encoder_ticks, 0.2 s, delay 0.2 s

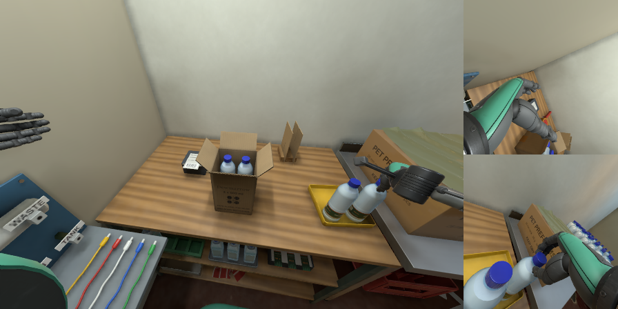R joints 54 80 -69 116 19 -72 92, 496 -430 204, 27 -22 -94, 73 -60 34, 24, tips 15 27 124, 24 67 125, 7 66 125, -10 41 57, -22 41 52. L joints -2 32 71 127 79 -92 87, 329 481 464, 75 -66 -7, -58 -70 43, 96, tips 15 12 123, 21 -106 124, 4 -106 125, -13 -107 122, -28 -104 102. Torso joints 384. Base. Head 8 38. Camera 93 12 604, 77 12 -63, 15 -99 0
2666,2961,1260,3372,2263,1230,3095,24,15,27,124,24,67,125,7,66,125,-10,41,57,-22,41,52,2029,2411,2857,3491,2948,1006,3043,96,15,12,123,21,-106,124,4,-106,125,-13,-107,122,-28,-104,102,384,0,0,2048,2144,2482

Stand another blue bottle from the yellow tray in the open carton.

2723,3007,1326,3402,2404,1230,2968,9,19,56,112,22,52,120,6,51,118,-11,42,56,-22,42,51,2029,2410,2860,3490,2950,1005,3041,96,15,12,123,21,-106,124,4,-106,125,-13,-107,122,-28,-104,102,384,0,0,2048,2144,2482
